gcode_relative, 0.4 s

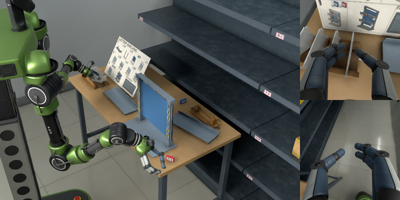R 483 -507 289, 38 -66 -64, -87 -50 1, 23, tips 0 -21 145, 12 19 147, -12 19 147. L 464 684 75, 68 31 -66, 34 -93 -9, 22, tips 0 20 145, 12 -19 147, -12 -19 147. Base. Camera 77 -1554 1421, 27 78 -57, 94 -33 0

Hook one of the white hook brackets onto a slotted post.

T1 G91 G1 X0.0 Y0.0 Z0.0 A0.0 B0.0 C0.0 S23.3
T2 G91 G1 X12.8 Y2.3 Z-11.5 A0.0 B0.0 C0.0 S22.1
